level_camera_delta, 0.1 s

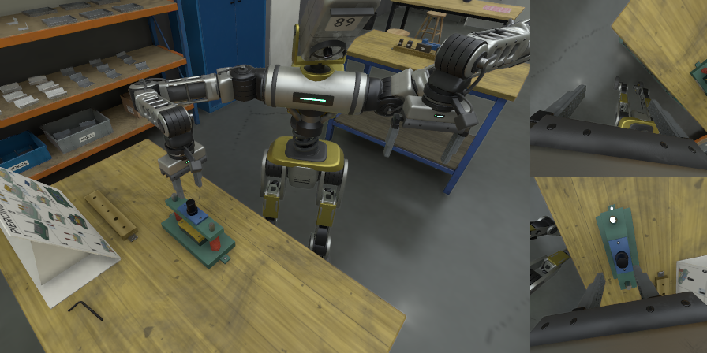R -199 567 579, 0 100 -1, -66 0 -75, 50. L 334 387 509, 0 100 0, -98 0 18, 110. Base. Camera 776, 1 67 74, 100 -1 0

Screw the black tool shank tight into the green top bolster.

R506467513501500500540 L500500500 B500500500
